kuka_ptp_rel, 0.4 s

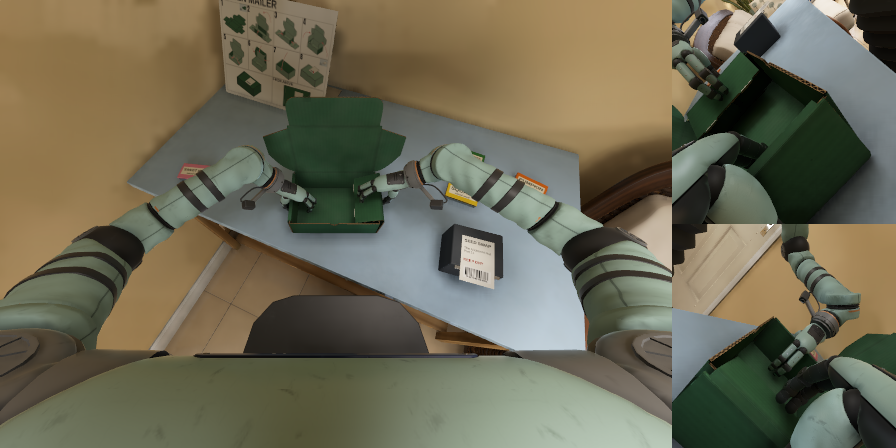R joints 41 49 -46 97 116 -60 -42, 442 -99 817, 1 27 -96, 4 96 27, 47, tips 12 9 104, 18 68 105, 4 69 105. L joints 42 40 -46 93 99 -76 -28, 445 109 766, 0 4 -100, 0 100 4, 46, tips 12 -10 104, 18 -68 105, 4 -69 105. Torso joints 237. Base. Head 0 57. Camera 126 0 1340, 42 0 -91, 0 -100 0

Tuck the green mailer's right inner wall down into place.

R: PTP_REL {A1 5.62, A2 -0.13, A3 -6.42, A4 1.05, A5 -9.28, A6 -2.23, A7 11.72}
R: GRIP(44.7)
R: SET_thumb({thumb_x 1.0, thumb_y 0.1, thumb_z 0.0})
L: PTP_REL {A1 0.03, A2 -0.01, A3 -0.03, A4 0.07, A5 -0.05, A6 -0.02, A7 0.11}
L: GRIP(49.7)
L: SET_thumb({thumb_x 0.3, thumb_y -1.1, thumb_z 0.1})
L: SET_index({index_x 0.1, index_y -1.6, index_z -0.3})
